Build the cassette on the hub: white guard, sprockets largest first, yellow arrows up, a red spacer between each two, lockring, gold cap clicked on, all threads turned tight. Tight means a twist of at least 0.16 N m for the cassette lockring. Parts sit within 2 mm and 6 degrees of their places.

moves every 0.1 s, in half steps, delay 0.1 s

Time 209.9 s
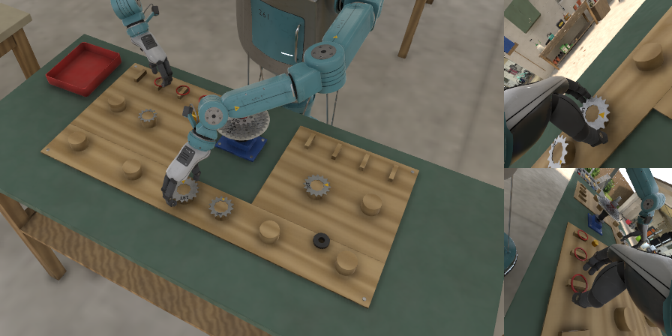C552 R434732519501600499560499420051t515514624i524580626m506580626e409677607 L461732414499600498562502579075t515499624i524408625m506409626e545672457

Lt500496501
Li500501500m500501500
Lt500496500i500502500
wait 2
L500498500
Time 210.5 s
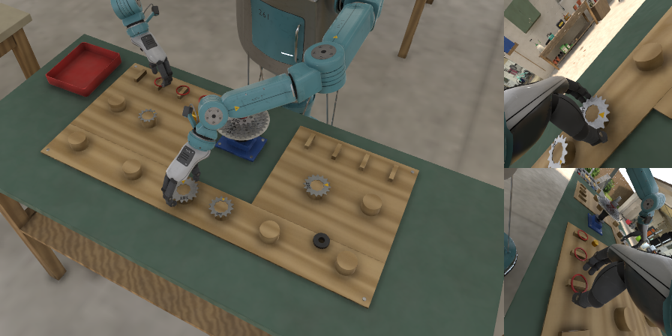C552 R434732519501600499560499420051t515514624i524580626m506580626e409677607 L461732414499600498562502579074t515498624i524409625m506408625e545672457

L500492500
L500484500
L500472500
L500464500
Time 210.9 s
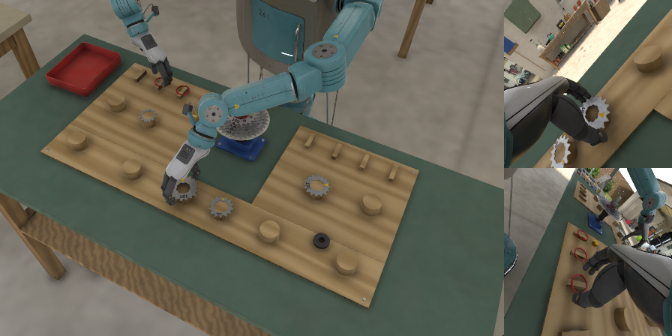C552 R434732519501600499560499420051t515514624i524580626m506580626e409677607 L461730414499600498562502579074t515498624i524409625m506408625e545671457

L500468500
L500478500
L500488500
hold
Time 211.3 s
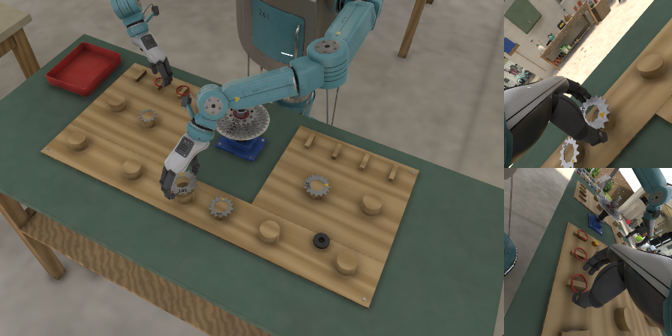C552 R434732519501600499560499420051t515514624i524580626m506580626e409677607 L461724414499600498562502579074t515498624i524409625m506408625e546668456

hold
L505492505500502500500
L513480515500506498500
L525460531503514496500e539466485
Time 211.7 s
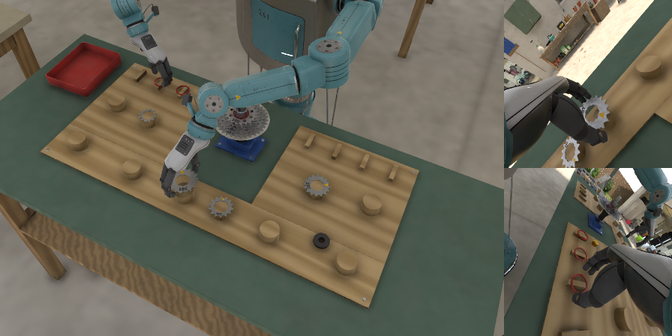C552 R434732519501600499560499420051t515514624i524580626m506580626e409677607 L462722415499600498563502578074t515498624i524409625m506408625e548666455

L535442543505520497500
L541430553505524495500
L546424560505526493500
L547424564507528493500
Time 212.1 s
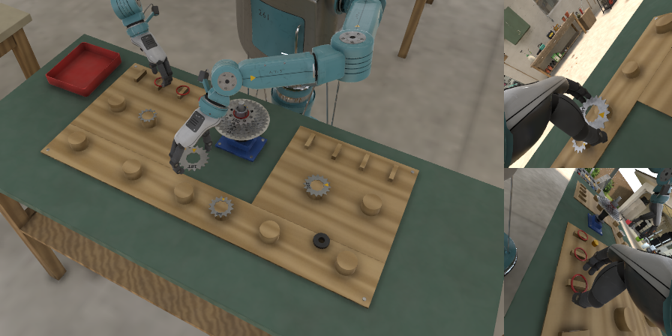C552 R434732519501600499560499420051t515514624i524580626m506580626e409677607 L470708426502600501575498566074t515498624i524409626m506408625e560657452

L550428567507528493500e554460496
L556442572507528493500
L561454577507530493500
L564472581507530493500
